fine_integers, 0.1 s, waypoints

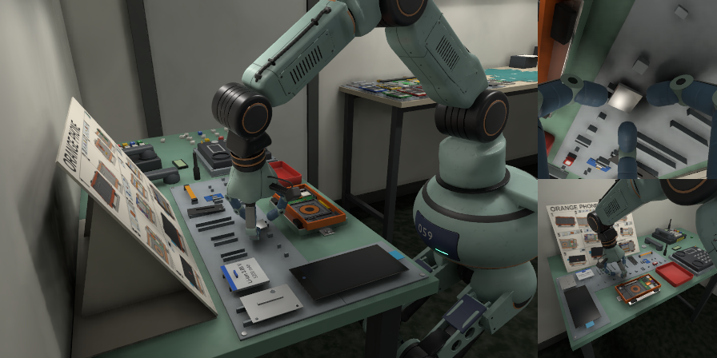R 511 19 14, -15 -23 -96, 99 -1 -15, 37, tips 0 -27 132, 23 13 133, -23 13 133. Base. Camera 739 673 394, -34 -86 -38, -92 38 -4
51090,1919,1363,21505,21714,-4156,3709,0,-2695,13231,2295,1318,13303,-2264,1321,13260,0,0,0

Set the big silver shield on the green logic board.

50978,1754,780,21468,21725,-4173,3681,0,-2652,13325,2301,1328,13295,-2277,1321,13252,6,-19,-1
